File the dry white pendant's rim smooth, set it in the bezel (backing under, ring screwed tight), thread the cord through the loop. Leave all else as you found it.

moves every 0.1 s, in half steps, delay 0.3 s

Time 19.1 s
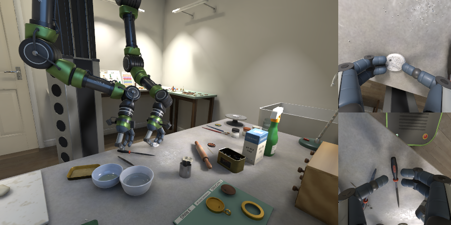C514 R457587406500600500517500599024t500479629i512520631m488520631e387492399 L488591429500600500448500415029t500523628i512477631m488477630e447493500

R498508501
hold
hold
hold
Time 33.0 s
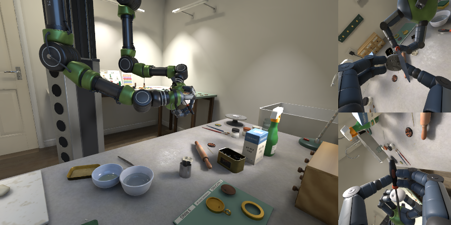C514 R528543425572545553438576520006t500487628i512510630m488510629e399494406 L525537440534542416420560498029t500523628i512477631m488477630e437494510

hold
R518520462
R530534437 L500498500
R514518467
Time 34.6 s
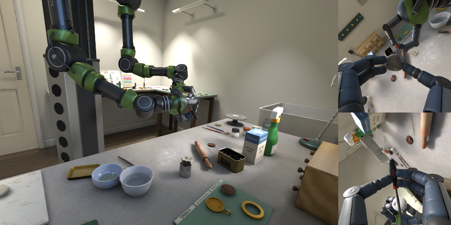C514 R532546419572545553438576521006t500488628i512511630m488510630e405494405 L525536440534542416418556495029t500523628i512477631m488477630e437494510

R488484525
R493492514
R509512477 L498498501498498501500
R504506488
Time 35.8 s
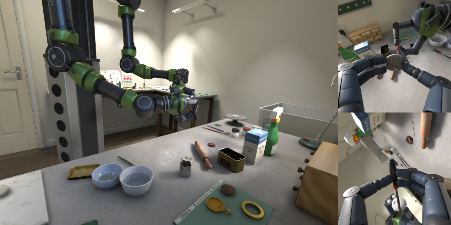C514 R531546419572545553438576520006t500488628i512511630m488510630e405494405 L525536440534542416407527475029t500523628i512477631m488477630e439494510

R488486525
R493492514
R513516465
R523532418
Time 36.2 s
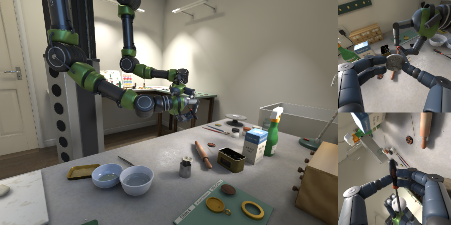C514 R531546419572545553438576520006t500488628i512511630m488510630e405494405 L525536440534542416407527475029t500523628i512477631m488477630e439494510

R516532401 L497500499499498506500
R506524415 L499500498488484532500
R499516436t500510494m500493496 L497500499476470561500
R497508463 L497498502465456585500
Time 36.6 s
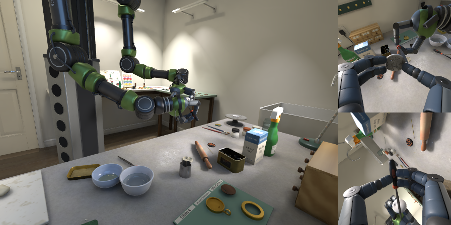C514 R533548414572545553438576520006t500488628i512511630m488511630e407494405 L525536440534542416407527475029t500523628i512477631m488477630e439494510

L497498502459452594500
L497498502458450597500
L498500501458450600500
L498500501458450600500
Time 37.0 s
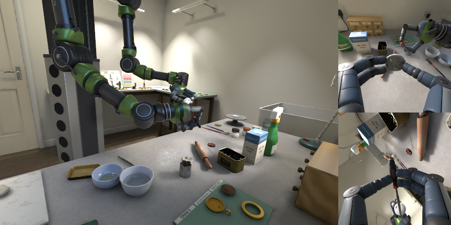C514 R533551404572545553438576521006t500488628i512511630m488511630e412494402 L525537440534543416409492459029t500523628i512477631m488477630e439494510

L498500501458450600500
L498498501458450600500
R496494505 L496498501462452595500
R490484533 L496498501471464569500
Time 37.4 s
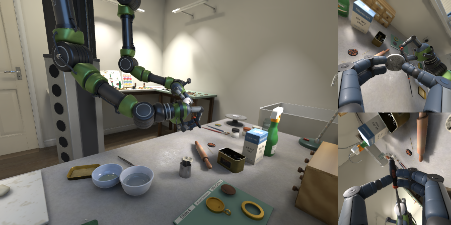C514 R533551404572545552438576520006t500488628i512511630m488511630e412494402 L525537440534543416443438446029t500523628i512477631m488477630e437494511

R480470568
R473456609
R472454621
R494482564
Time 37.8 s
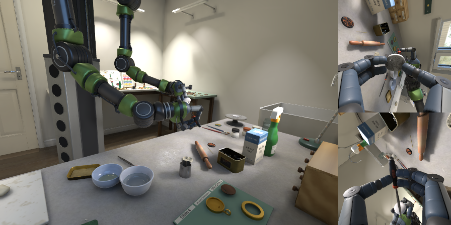C514 R533550406572545552438576520006t500488628i512511630m488511630e411494403 L525536440534543416493412452029t500523628i512477631m488477630e430494512

R514512496i500492496m500492496
R508508490
R489486524
R493492514
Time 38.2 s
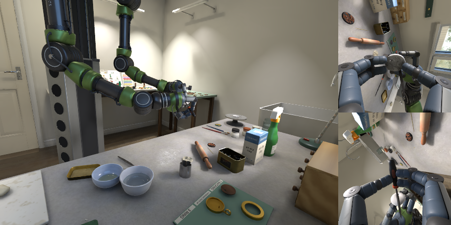C514 R530545421572545552438576520006t500488628i512511630m488511630e402494405 L525536440534542416497411454029t500523628i512477631m488477630e429494512

R507512478
R502506489
R484482530
R473470554
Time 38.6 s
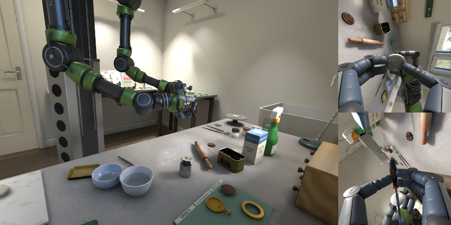C514 R530545421572545552438576520006t500488628i512511630m488510630e402494405 L525537440534542416497411454029t500523628i512477631m488477630e429494512

hold
L497498502
hold
hold
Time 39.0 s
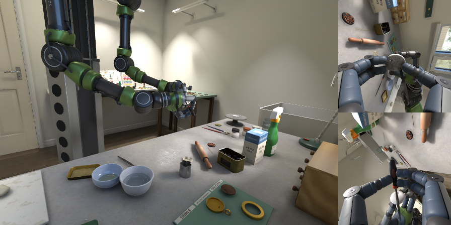C514 R529543424572545552438576520006t500488628i512511630m488510630e401494406 L525537440534542416496411454029t500523628i512477631m488477630e429494512

hold
hold
R518520462
R529534435 L497498499
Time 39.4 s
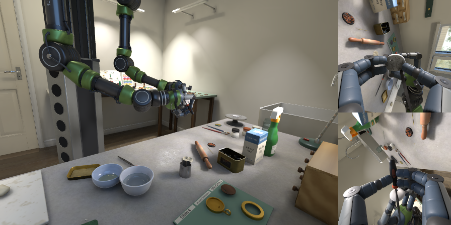C514 R528543425572545552438576520005t500488628i512511630m488510630e399494406 L525537440534542416496411454029t500523628i512477631m488477630e429494512

R514516467
R489490519
R493492514
R509512477 Lt500487493m500509497
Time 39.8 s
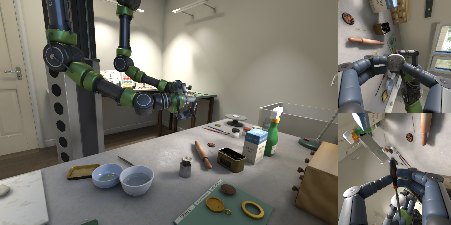C514 R531546419572545552438576520005t500488628i512511630m488510630e403494405 L525536440534542416496411454029t500523628i512477631m488477630e429494512

R504504488
R487486523
R493494514
R509512477 L498498501498498504500
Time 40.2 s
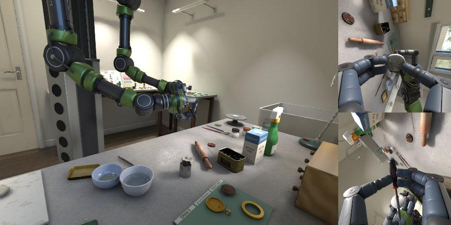C514 R531546419572545552438576520005t500488628i512511630m488510630e403494405 L525536440534542416496411454029t500523628i512477631m488477631e429494512

R504504488 L497498502489488524500
R487484523 L498498501480476549500
R489492512 L499498498472466566500
R507510474 L496498501471464572500
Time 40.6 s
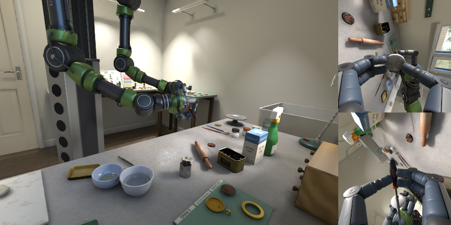C514 R531546419572545552438576520005t500488628i512511630m488510630e404494405 L525536440534542416498411454029t500522628i512477631m488477631e429494512

R503504486 L494500502477472553500
R488484525 L498500501
R493494514 L500500500
R509512477
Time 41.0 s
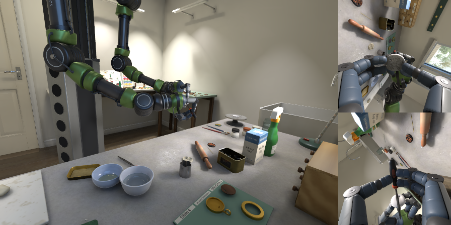C514 R531546419572545552438576520005t500488628i512511630m488510630e403494405 L525536440534542416535411469029t500522628i512477631m488477631e425493514

R504506488
R488484525
R493492514
R509512477
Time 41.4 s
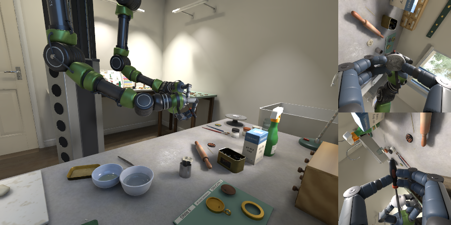C514 R531546419572545552438576520005t500488628i512511630m488510630e403494405 L525536440534542416544414475029t500522628i512477631m488477631e423493515

R504506488
R487486523
R493492514
R509512477
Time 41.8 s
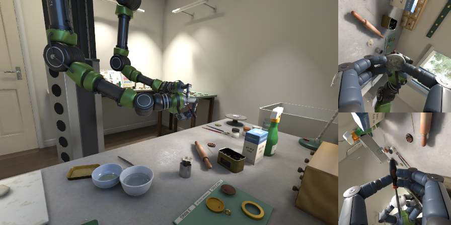C514 R531546419572545552438576520005t500488628i512511630m488510630e403494405 L525536440534542416544414475029t500522628i512477631m488477631e423493515

R504504488
R487484523
R492492513
R509512477 L498498501498498504500
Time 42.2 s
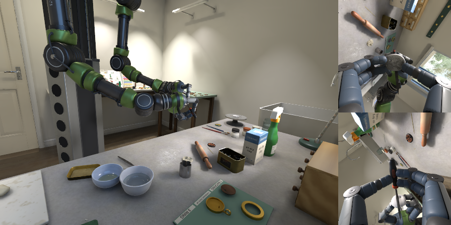C514 R531546419572545552438576520005t500488628i512511630m488510630e404494405 L525536440534542416544414475029t500522628i512477631m488477631e423493515

R504506488 L497498502489488524500
R487484523 L500498500481476548500t500488494m500510495
R492490513 L499500498473466568500
R508510476 L496498501471464572500
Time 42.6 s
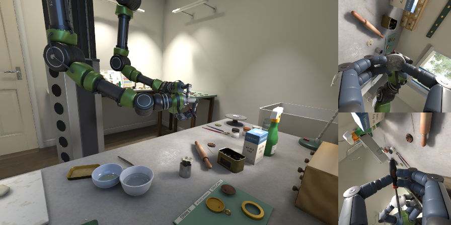C514 R531546419572545552438576520005t500488628i512511630m488510630e403494405 L525536440534542416545414475029t500522628i512477631m488477631e423493515

R503504486 L494498502477472553500
R488484525
R493492514
R509512477 L498498501499498503500
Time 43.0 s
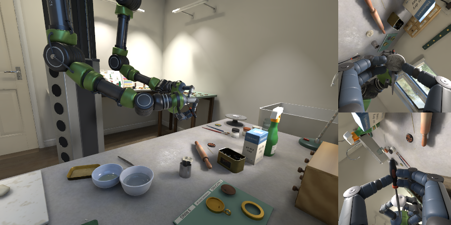C514 R531546419572545552438576520005t500488628i512511630m488510630e403494405 L525536440534542416574433496029t500523628i512477631m488477631e420492518

R504506488
R488486525
R493492514
R508512476
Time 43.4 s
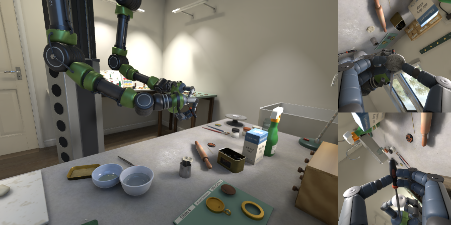C514 R531546419572545552438576520005t500488628i512511630m488510630e403494405 L525536440534542416579439502029t500523628i512477631m488477631e418492519

R503504486
R487486523
R493492514
R509512477
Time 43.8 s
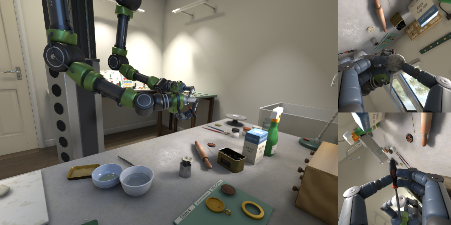C514 R531546419572545552438576520005t500488628i512511630m488510630e404494405 L525536440534542416579439502029t500523628i512477631m488477631e418492519

R504504488
R488486525
R493494514
R513518465
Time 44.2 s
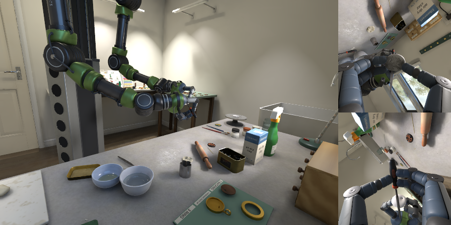C514 R532546419572545552438576520005t500488628i512511630m488510630e404494405 L525536440534542416579439502029t500523628i512477631m488477631e418492519

R524534413
R518540392
R492556393
R473570405
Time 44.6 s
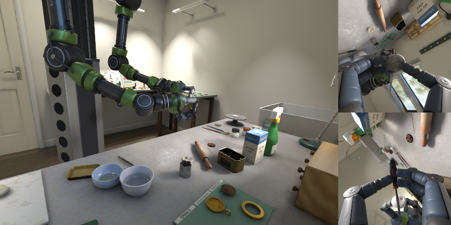C514 R532546418572545552438576520005t500488628i512511630m488510630e404494405 L525536440534542416579439502029t500523628i512477631m488477631e418492519

R470558436
R480532465
R491510489
hold
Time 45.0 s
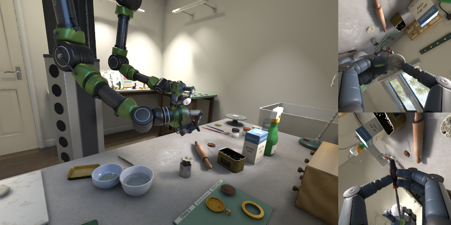C514 R531556401572545553438576521005t500488628i512511630m488510630e414494402 L525536440534542416580439502029t500523628i512477631m488477631e418492519

Ri500492496m500492495 L498500501
hold
hold
R513468520494502499500
